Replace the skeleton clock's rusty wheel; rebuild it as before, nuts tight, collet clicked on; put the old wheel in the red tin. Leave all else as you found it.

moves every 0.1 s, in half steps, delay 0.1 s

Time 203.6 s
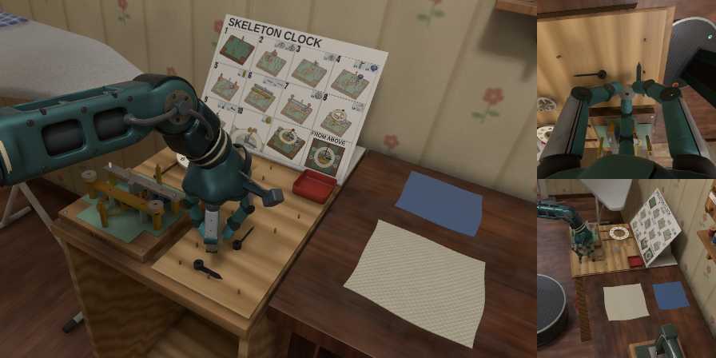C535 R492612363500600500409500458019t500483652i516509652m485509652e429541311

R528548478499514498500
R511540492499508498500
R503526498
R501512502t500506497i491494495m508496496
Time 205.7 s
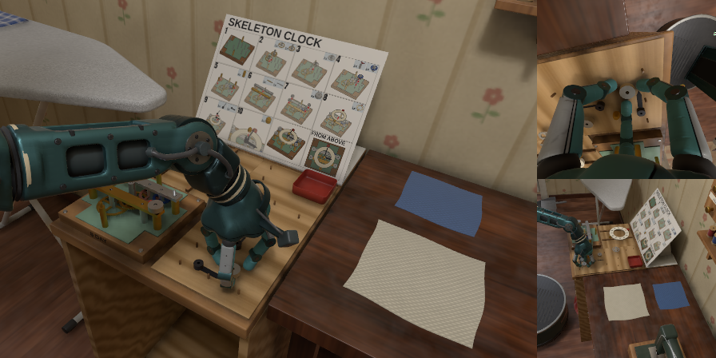C535 R496620360500600500407500464034t500475653i522513653m478513653e432541313

R473448521500488500500
R453446538500480500500
R436450552500474500500
R428454557500466500500
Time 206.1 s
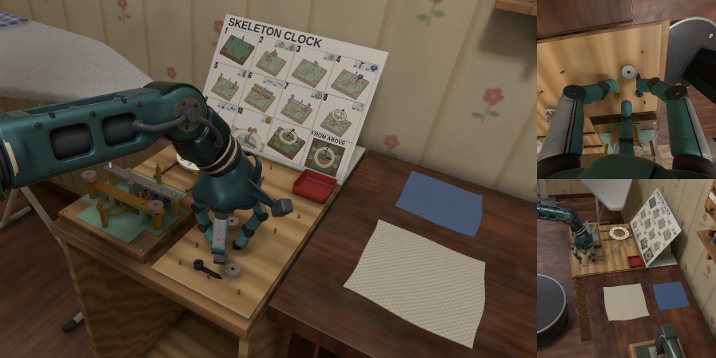C535 R489608366501600500411501455034t500475653i522513653m478513653e428541310

R431456558500464500500
R431462558500462503500
R431468558500462503500
R429472559501462502500
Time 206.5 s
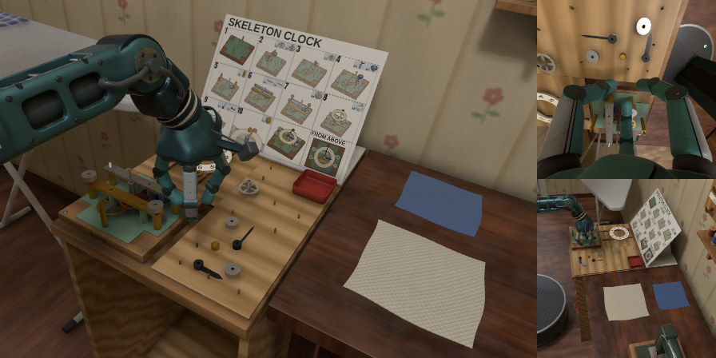C535 R474600378501600500425500433034t500475653i522513653m478513653e427541310

R426474561501464502500
R424474565501466502500
R425480564500468503500
R438502551500476503500
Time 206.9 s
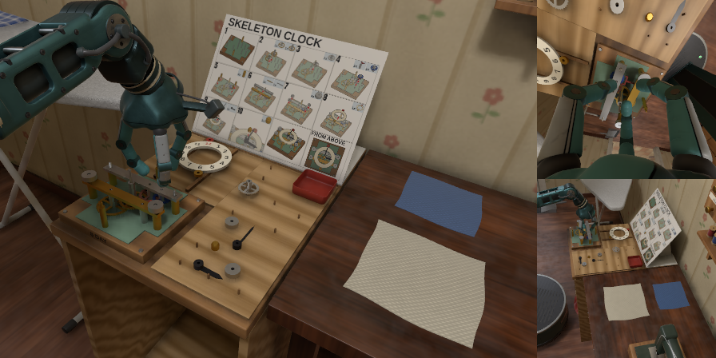C535 R461595389501600500442501418034t500475653i522513653m478513653e427541313

R456526535501484502500
R478536518
R493532507
R500518500
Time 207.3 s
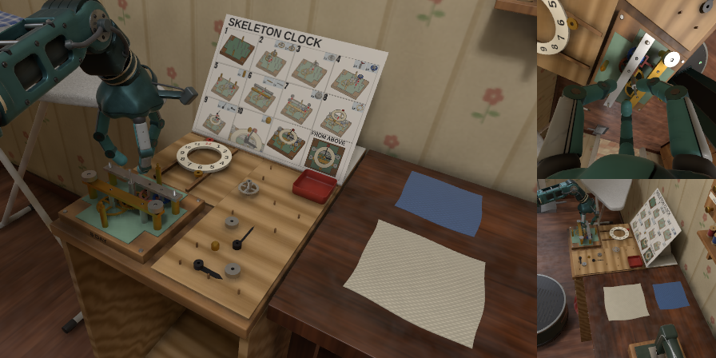C535 R451599397501600500453500412034t500475653i522513653m478513653e427541317

R502506499500500500500
hold
hold
hold
hold
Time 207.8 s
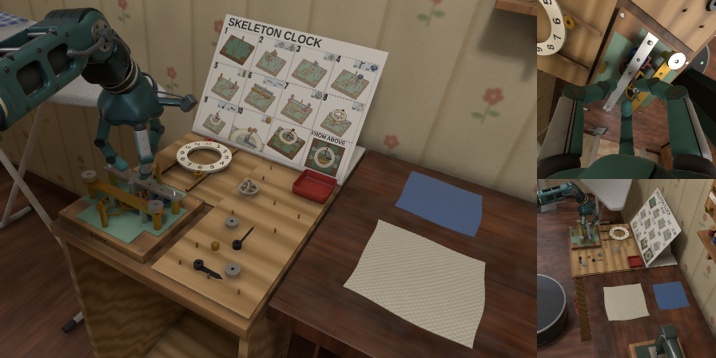C535 R451600397500600500453500412034t500475653i522513653m478513653e427541318

hold
R500510500
R499522498
R500534500
R502538499
R502532499
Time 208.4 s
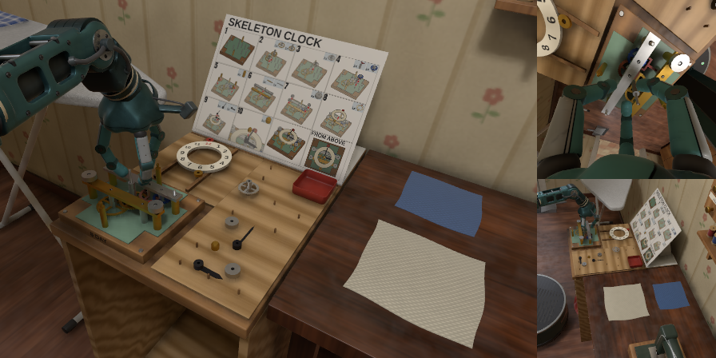C535 R451606397500600500453500412034t500475653i522513653m478513653e427541318

R500524500
R500512500
hold
hold
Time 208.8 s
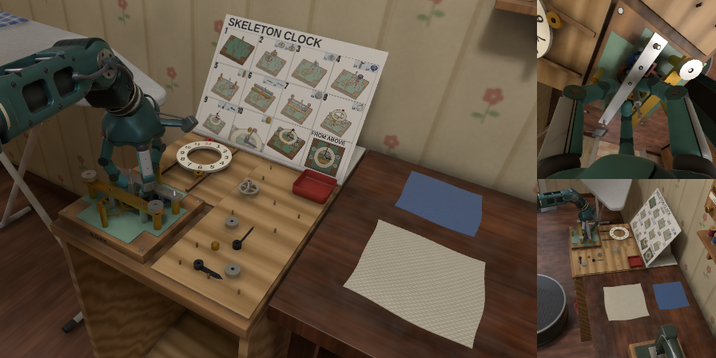C535 R452610397500600500453500412034t500475653i522513653m478513653e427541318

hold
Rt500507500i495497500m505497500
hold
Ri495497500m505497500
Rt500505499i494497499m506497499
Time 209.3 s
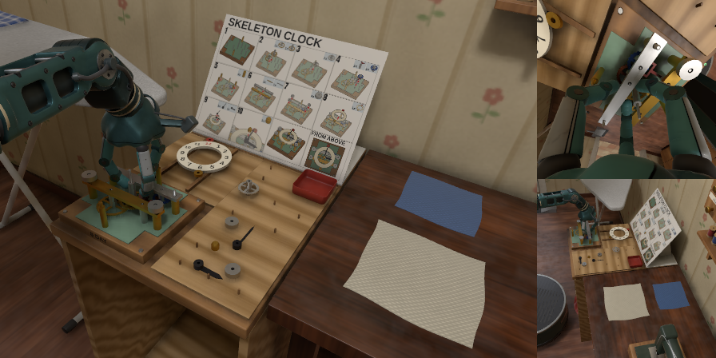C535 R452610397500600500453500412027t500479653i519511653m481511653e427541318

Rt500507498i494496499m507496499
Rt500510497i493496498m507496498
Rt500512495i492496497m508495497
Rt500514494i491495496m509495496
Rt500516492
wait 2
R500492500
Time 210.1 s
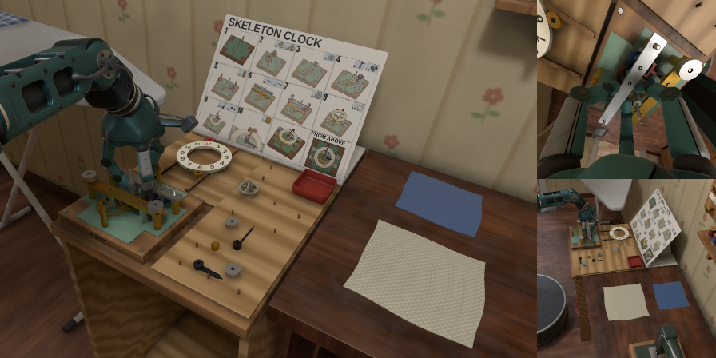C535 R452610397500600500453500412023t500481653i517510653m483510654e427541318

R500482500
R500472500
R500468500
R500470500
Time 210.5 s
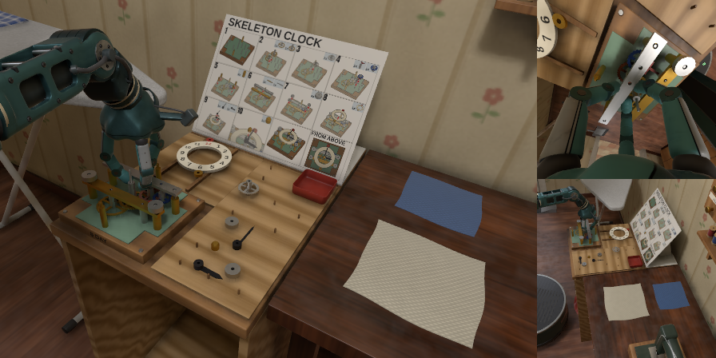C535 R452605397501600500453500412023t500481653i517510653m483510654e427541317

R500474500
R500484500
hold
hold
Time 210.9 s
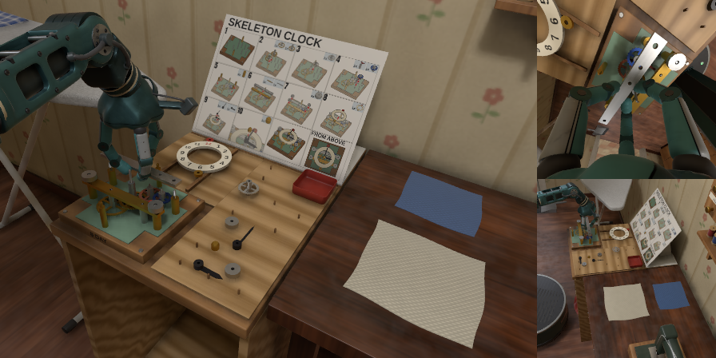C535 R452602397500600500453500412023t500481653i517510654m483510654e427541317

hold
hold
R500498500
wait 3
R500486500
R501472502
R507458514
R517456532500502500500
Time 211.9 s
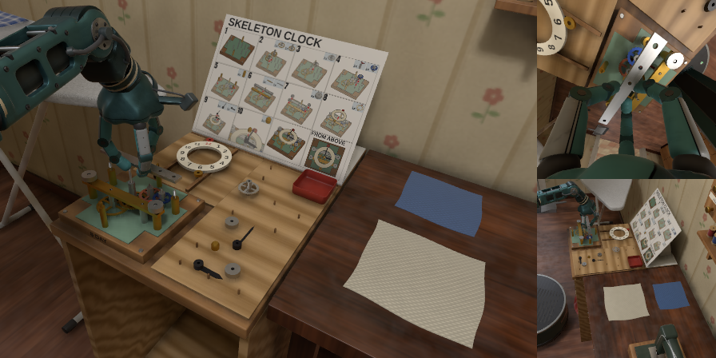C535 R452598397501600500453500412023t500481653i517510654m483510654e427541318

R530472557500506500500
R541494576500508500500
R543506580500508500500
R538508569500506500500
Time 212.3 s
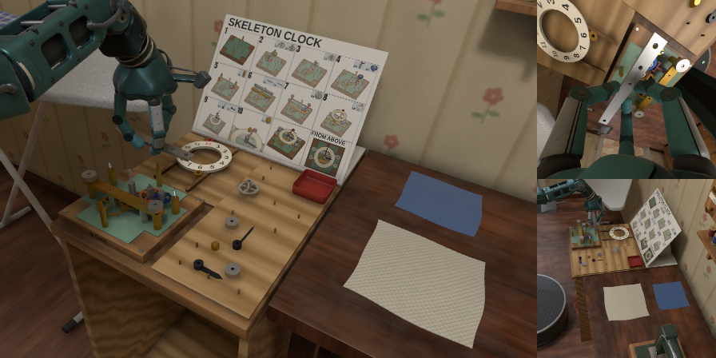C535 R458594409500600500450500414023t500481653i517510653m483510654e432537333

R524514542500504500500
R510518518
R501514502
hold
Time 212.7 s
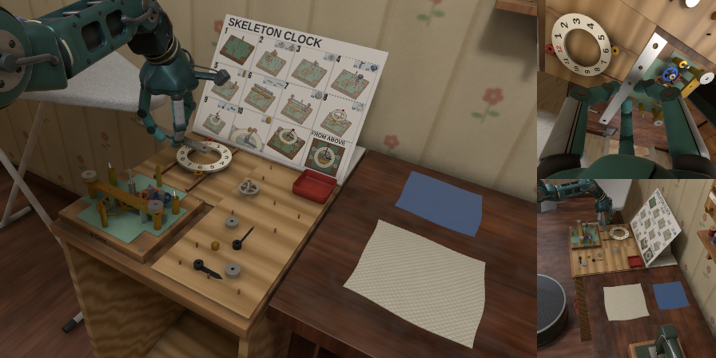C535 R463597417500600499448499415023t500481653i517510653m483510654e434534339

R499500498502500499500
R500500500
hold
R500500500
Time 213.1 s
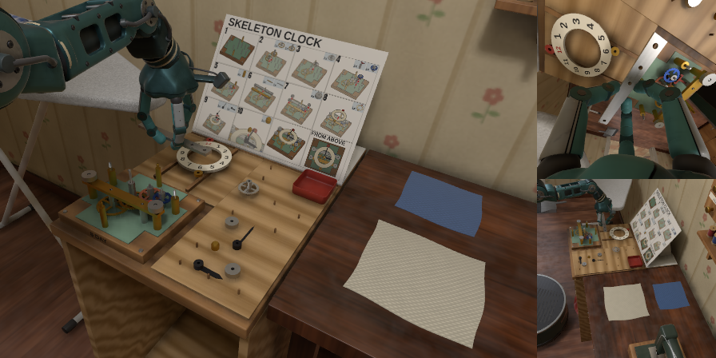C535 R462597417500600500448500415023t500481653i517510653m483510654e434534339

R500508500e500510500
R500522500e500524500
R500540500e500538500
R500552500e500544500
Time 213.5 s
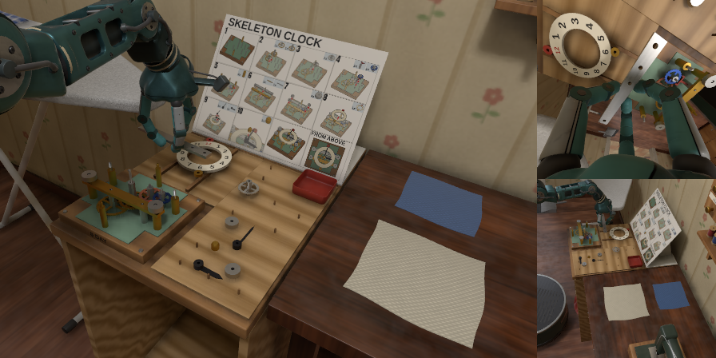C535 R462600417500600500448500415023t500481653i517510653m483510654e434537339

R500554500e500546500
R500546500e500544500
R500542500e500544500
R500540500e500544500
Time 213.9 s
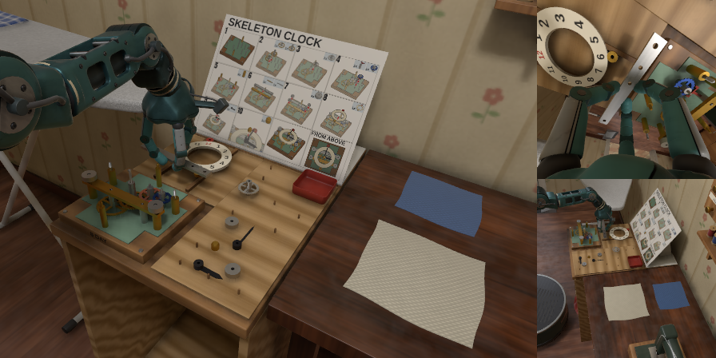C535 R463611417500600500448500415023t500481653i517510654m483510654e434546339

R500536500e500544500
R500522500e499538498
hold
hold
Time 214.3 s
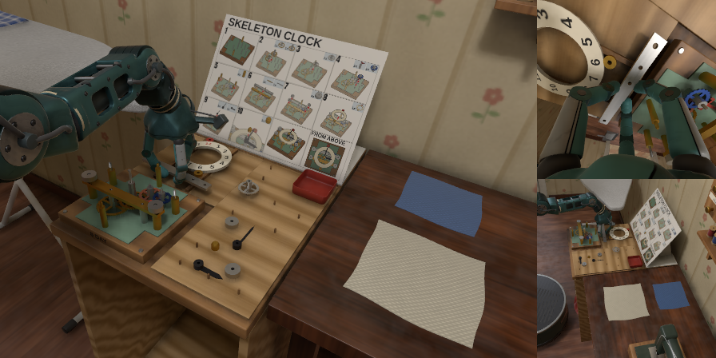C535 R463618417500600500447500415023t500481653i517510654m483510654e434555339

hold
hold
hold
R500510500
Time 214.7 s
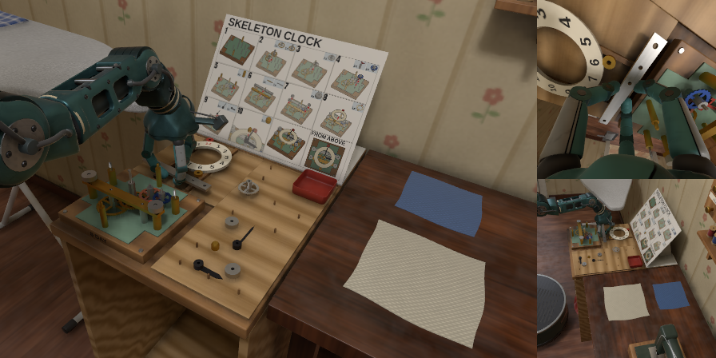C535 R462618417500600500448500415023t500481653i517510653m483510654e434555339

R500516500501502502500
R499514498
hold
hold
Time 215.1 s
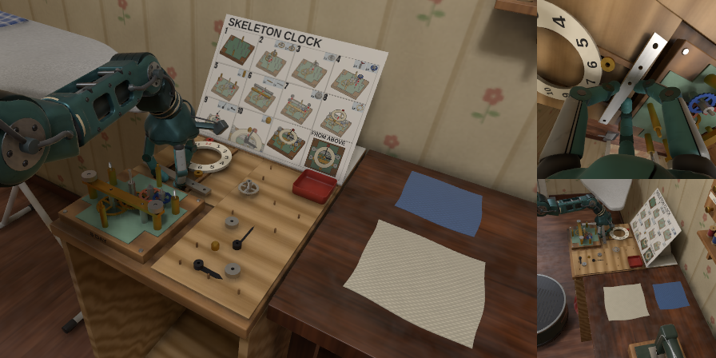C535 R462620417500600500447500415023t500481653i517510653m483510654e434555339

hold
Rt500501499i496498498m504497498
Rt500499500i499500500m501500500
R500492500i501501500m499501500
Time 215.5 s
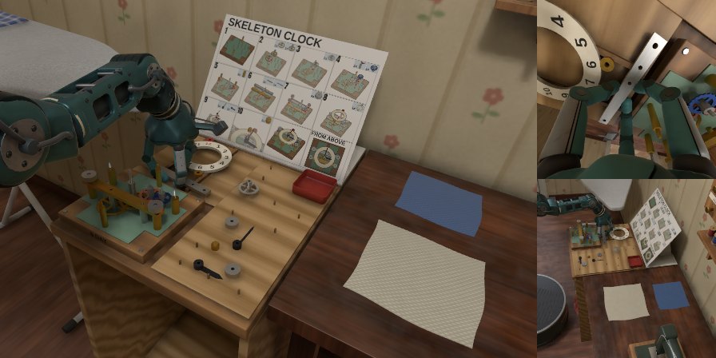C535 R462620417500600500447500415023t500479653i517510653m483510654e434555339

R500482500t500500499i502501500m498501500
R501478502t500500499i503502500m497502500
R502480499t500498500i503502500m497502500
R502488499t500495500i505503500m495503500
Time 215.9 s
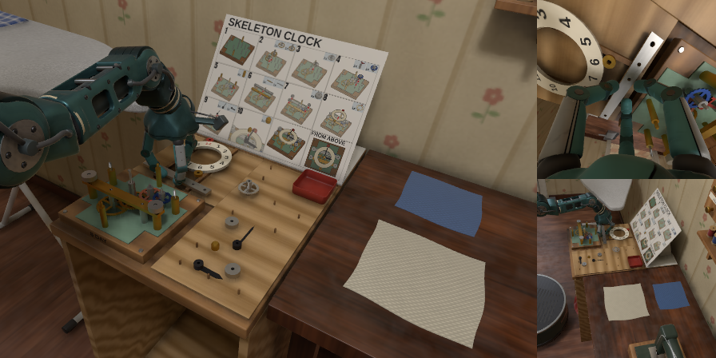C535 R462617417500600501447500415027t500478653i519511653m481511654e434555339

Rt500496500i503502499m496502499
Rm498501499
hold
R500498500t500504500i496498500m504498500
R500488500t500506500i495497500m505497500
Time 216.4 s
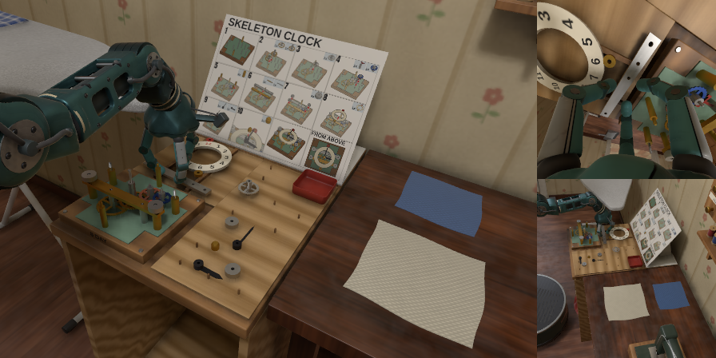C535 R463616417500600500447500415036t500474653i522513653m477513653e434555339

R500474500t500506500m505497500
R500454500t500506500i495497500m506497500
R499440498500502500500t500504498i496498498m505497498
R499432488500512500500t500508496i490494495m511494495
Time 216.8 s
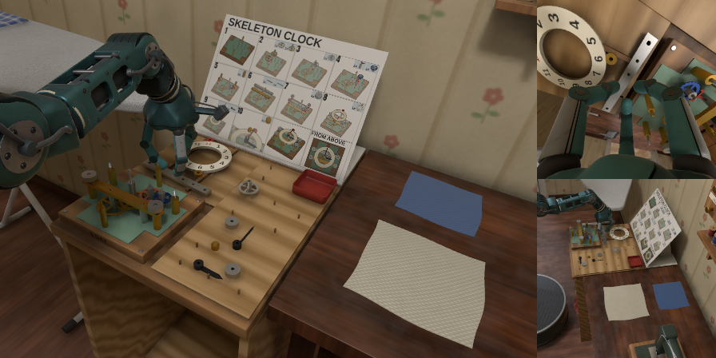C535 R463611417500600500447500415024t500480653i518510653m482510653e434555339

R499434474498528501500t500501500i499499500m501499500
R499454452498552501500
R499476435498574501500
R499488428497584500500
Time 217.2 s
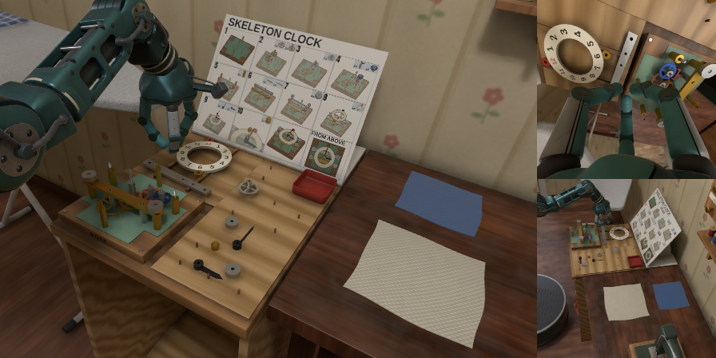C535 R462598412500600501431500427014t500484652i513508651m487507652e433556337

R500492430497586500500
R498500433497578500500
R498510441497566500500
R499520464499544498500
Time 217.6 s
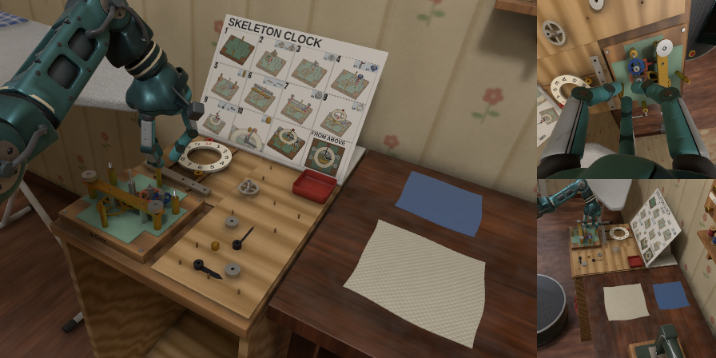C535 R462596398500600501403500477017t500483653i515509652m486508653e430558332

R501526484498522501500
R500518497498506501500
hold
hold
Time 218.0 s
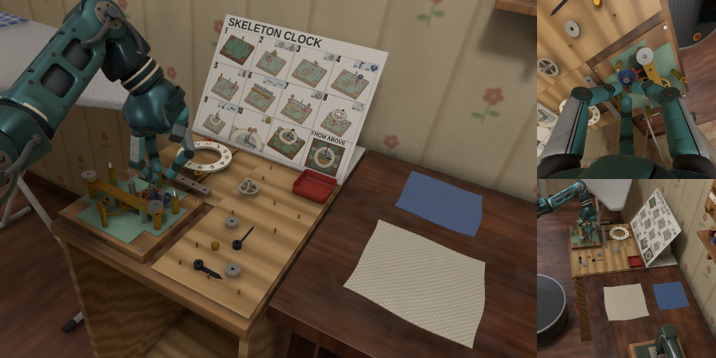C535 R462600393499600500400500497017t500483653i515509652m486508653e430558330

hold
hold
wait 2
R500512500
R499524498
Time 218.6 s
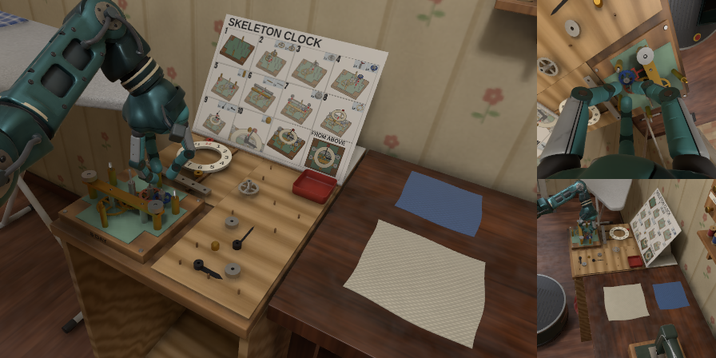C535 R462600393500600500400500497017t500483653i515509652m486508653e430558330

R499538498
R500544500
R500538500
R500528500
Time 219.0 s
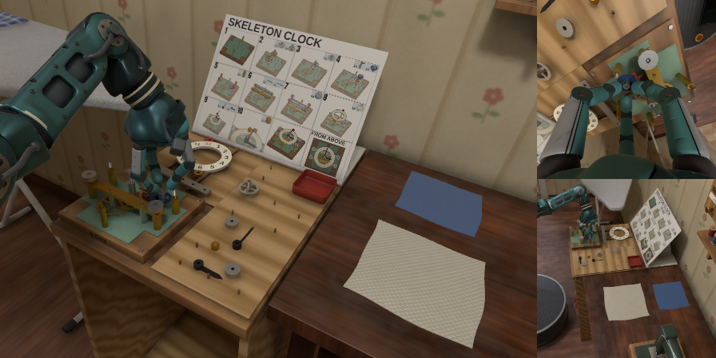C535 R462607393500600500400500497017t500483653i515509652m486508653e430559329

R500514500
hold
hold
Rt500505500i496498500m505497500
hold
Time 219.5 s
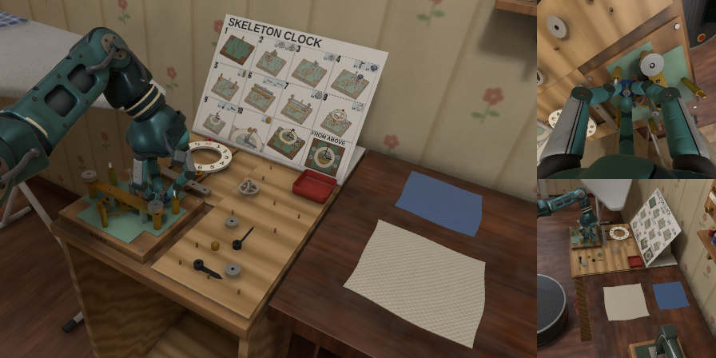C535 R462611393500600500400500497017t500483653i515508652m486508653e430559328

Rt500505500i496498500
Rt500506500i495497500m505497500
Rt500502499i498499499m503498498
Rt500505497i494497496m507496495
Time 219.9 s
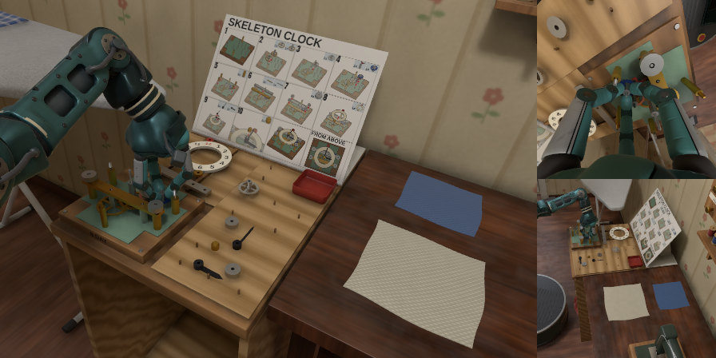C535 R462611393500600500400500497009t500487653i512507653m489506654e430559328

Rt500506496i493496495m509495494
hold
R500492500m507496496
R500480500t500505497
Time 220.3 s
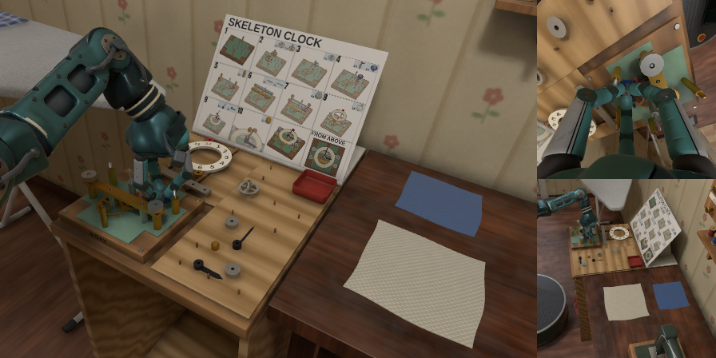C535 R462611393500600500400500497007t500488652i511506652m490506652e430559328

R500460500
R500444500
R500440500
R500450500
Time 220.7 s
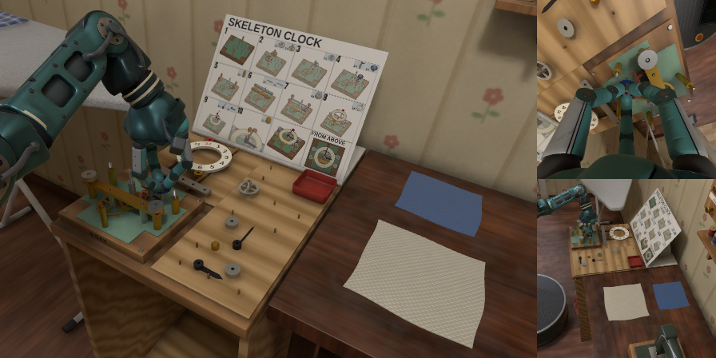C535 R462602393500600500400500497007t500488652i511506652m490506652e430559329

R500466500
hold
hold
hold
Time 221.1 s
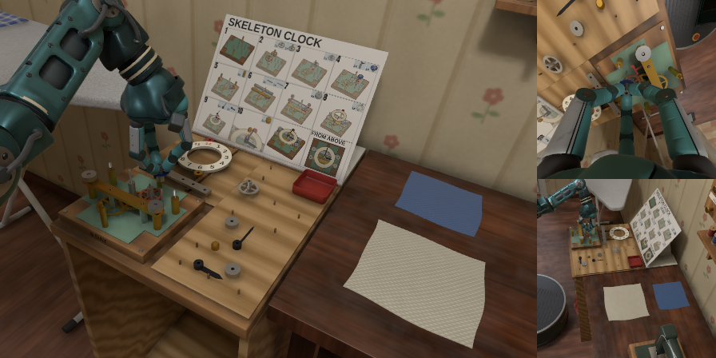C535 R462596393500600500400500497007t500488652i511506652m490506652e430558331

hold
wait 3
R511496495
R524492488
R544494479
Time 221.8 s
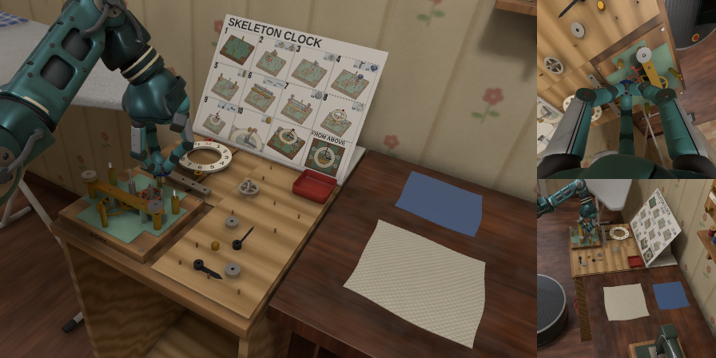C535 R463596392500600500400500497007t500488652i511506652m490506652e430558331

R560504471
R573524464
R576542462
R573556464
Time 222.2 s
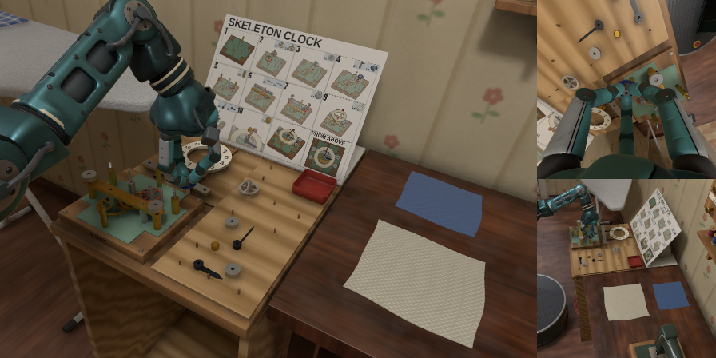C535 R476598386499600500400499497007t500488652i511506652m490506652e433559328

R562562469
R540560480
R520554491
R506540498
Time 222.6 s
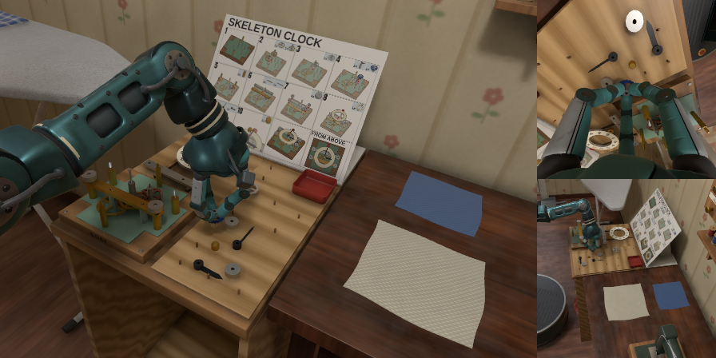C535 R487611381499600500400499497007t500488652i511506652m490506652e435559324

R502526499
R500512500
R500504500
hold
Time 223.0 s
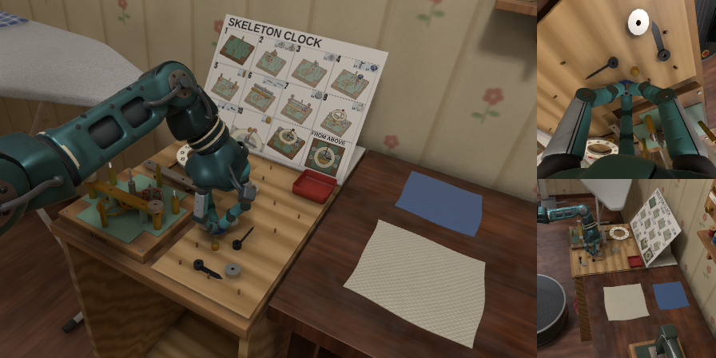C535 R487615380500600500400500497007t500488652i511506652m490506652e435559324

hold
Rt500503499i497498499m503498499
Rt500500501i499500500m501500500
Rt500499500i501500500m499500500
Rt500498500i501501500m499501500
Rt500498499i502501499m498501499
Rt500497499i503502499m497501499
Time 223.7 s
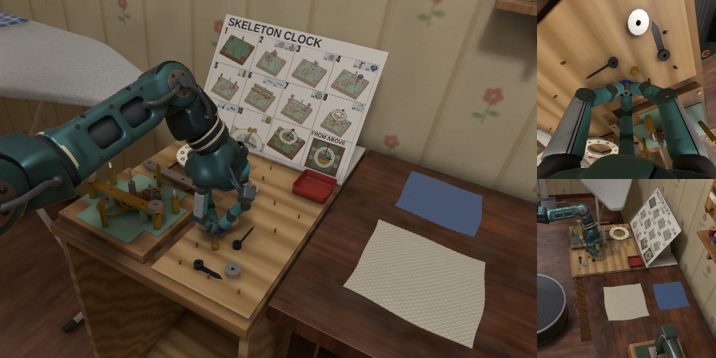C535 R487615380500600500400500497011t500486653i512507652m489506653e435559324

Ri502501500
Rt500498500m497502500
R500494500
R500482500
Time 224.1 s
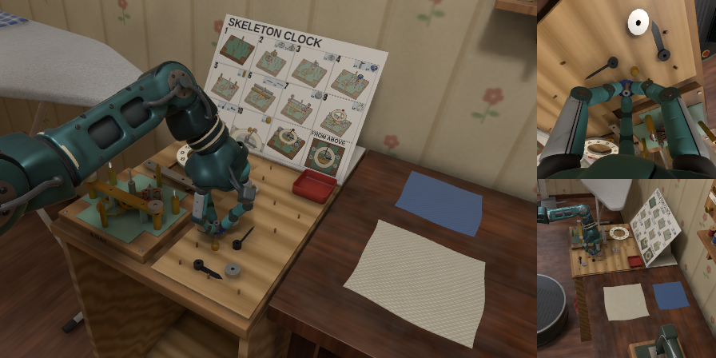C535 R487615380500600500400500497017t500483652i514508652m486508652e435559324

R497464502500498500500i501500500
R492446506500494500500
R473436514500486500500
R449440525500480500500
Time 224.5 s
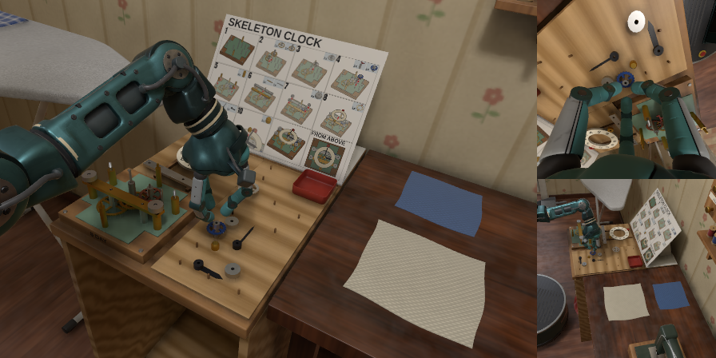C535 R486607381500600500400500494018t500483652i515509652m485509652e435559324

R427450536500474500500
R416462541500470500500
R412470542498468501500
R412472542498470501500
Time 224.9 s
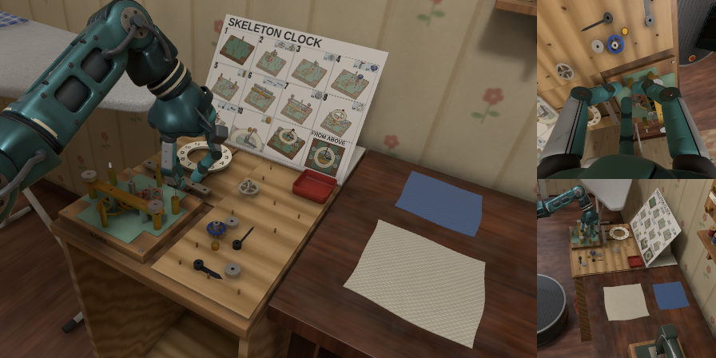C535 R471597388501600500403501475018t500483652i515509652m485509652e432560325

R424486538501476502500
R445512529501484502500
R467530516500490503500
R486532507
